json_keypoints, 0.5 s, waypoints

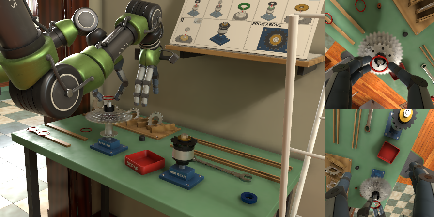R 584 12 200, 0 0 -100, -79 -61 0, 126, tips 0 -75 146, 12 74 147, -12 74 147. L 521 144 173, 0 0 -100, 85 -52 0, 36, tips 0 27 145, 12 -26 146, -12 -26 147. Base. Camera 50 -757 435, 58 76 -28, 80 -60 5
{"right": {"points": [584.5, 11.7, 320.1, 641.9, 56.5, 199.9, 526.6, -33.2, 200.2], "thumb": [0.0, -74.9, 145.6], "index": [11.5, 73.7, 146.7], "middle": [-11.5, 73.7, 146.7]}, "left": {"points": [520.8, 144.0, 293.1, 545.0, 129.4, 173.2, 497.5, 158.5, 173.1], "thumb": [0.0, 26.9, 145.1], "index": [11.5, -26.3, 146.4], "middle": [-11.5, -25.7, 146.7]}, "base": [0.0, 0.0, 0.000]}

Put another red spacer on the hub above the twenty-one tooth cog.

{"right": {"points": [584.2, 12.3, 320.3, 641.5, 57.0, 200.1, 526.1, -32.7, 200.5], "index": [11.5, 73.6, 146.8], "middle": [-11.5, 73.6, 146.8]}, "left": {"points": [521.2, 142.9, 276.0, 538.5, 131.6, 156.1, 503.9, 153.0, 155.9], "thumb": [0.0, 20.0, 143.5], "index": [11.5, -21.5, 145.4], "middle": [-11.5, -20.5, 145.6]}, "base": [0.1, 0.1, 0.000]}
